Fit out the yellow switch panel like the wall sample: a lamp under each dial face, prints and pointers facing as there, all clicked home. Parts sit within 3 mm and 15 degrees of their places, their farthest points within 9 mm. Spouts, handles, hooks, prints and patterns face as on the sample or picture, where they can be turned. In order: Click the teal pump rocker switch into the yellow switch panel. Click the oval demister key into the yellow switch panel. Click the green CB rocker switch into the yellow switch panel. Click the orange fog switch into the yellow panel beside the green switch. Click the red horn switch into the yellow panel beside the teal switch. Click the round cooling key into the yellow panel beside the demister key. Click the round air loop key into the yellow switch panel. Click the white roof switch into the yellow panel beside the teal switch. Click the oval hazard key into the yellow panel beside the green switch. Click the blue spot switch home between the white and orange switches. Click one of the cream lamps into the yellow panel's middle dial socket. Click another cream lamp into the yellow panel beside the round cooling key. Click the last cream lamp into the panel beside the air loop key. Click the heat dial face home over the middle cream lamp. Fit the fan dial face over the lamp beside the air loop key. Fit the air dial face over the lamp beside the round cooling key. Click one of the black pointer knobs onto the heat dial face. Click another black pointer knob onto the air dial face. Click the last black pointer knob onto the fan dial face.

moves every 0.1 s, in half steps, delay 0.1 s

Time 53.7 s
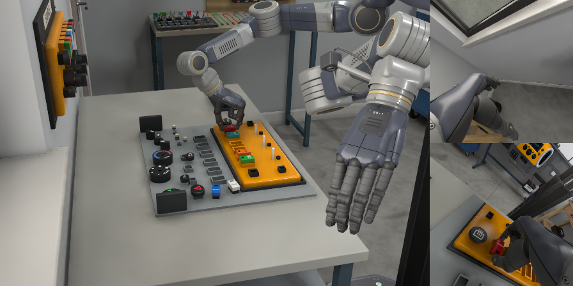C526 R509651586499600501597500523020t515522624i515567626m507545563r490542556l478541551e537581625 L547596400500600500557500582096t515512623i521394624m504394625r487393622l472396602e554584483

hold
hold
R503504500t501521495i504479493
R503508500t502530490i505470488
R503516500t502531490
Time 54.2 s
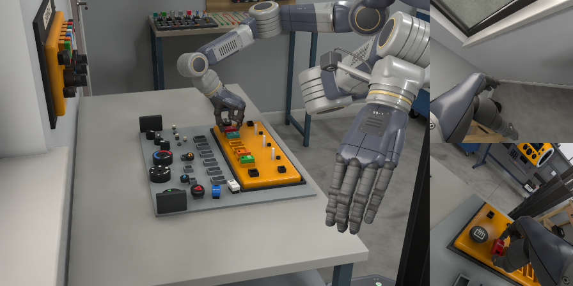C526 R509652586499600501597500523019t515522624i515567626m507545563r490543556l478541551e537581625 L547596400500600500557500582096t515512623i521394624m504394625r487393622l472396602e554584483

R501524502
R501532502t503530490i503469487
R501540504
R500540503
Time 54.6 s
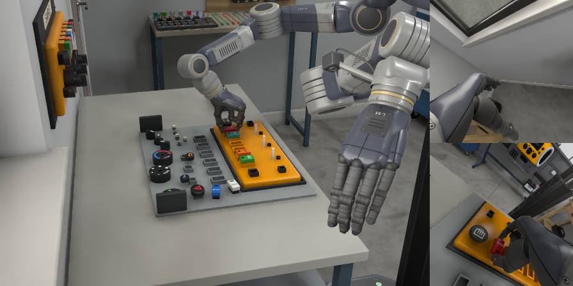C526 R509653586499600502597501523019t515522624i516566625m507545563r490543556l478541551e537582625 L548596399500600500557500582096t515512623i521394624m504394625r487393622l472396602e554584483

hold
hold
R500520500e499506496
R500504500e500496500
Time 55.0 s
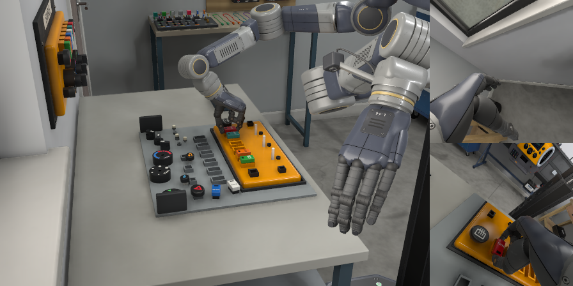C526 R509654586499600502597501523019t515521623i515566625m507545563r490543556l478541551e537583624 L548596399500600500557500582096t515512623i521394624m504394625r487393622l472396602e554584483

R500498500e500496500
R500492500e499494498
R503492500
hold
